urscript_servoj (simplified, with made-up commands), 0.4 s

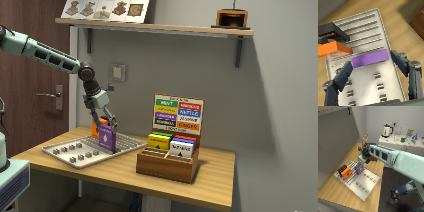R joints -32 57 -74 105 -106 -47 -34, 579 -225 125, 34 -26 -90, -60 -80 0, 102. Torso joints 374. Base. Camera -654 -468 503, 98 1 -21, 3 -100 8
servoj([-0.5504, 0.9898, -1.2999, 1.8369, -1.8437, -0.8165, -0.5980])
rq_move(67)
set_torso([0.374])
set_base([0.000, 0.000, 0.0000])

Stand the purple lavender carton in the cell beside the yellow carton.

servoj([-0.5551, 0.9872, -1.3001, 1.8440, -1.8375, -0.8076, -0.6041])
rq_move(93)
